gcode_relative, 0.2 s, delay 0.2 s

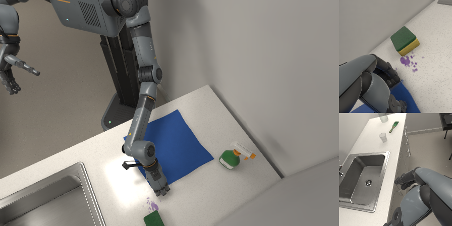R 476 -66 1264, 33 69 -65, 61 -68 -41, 96, tips 17 -13 122, 29 106 124, 6 107 125, -18 107 121. L 638 483 928, 0 0 -100, -66 -75 0, 38, tips 16 -18 124, 26 -73 125, 6 -73 125, -15 -73 121. Camera 781 560 1890, -47 -11 -88, -28 96 3

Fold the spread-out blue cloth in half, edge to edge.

T2 G91 G1 X-1.5 Y-1.5 Z0.0 A0.0 B0.0 C0.0 S25.1
T2 M100 (thumb) 0.0 -2.3 0.0
T2 M100 (index) -0.3 3.0 0.0
T2 M100 (middle) 0.0 3.0 0.0
T2 M100 (ring) 0.3 3.0 0.0
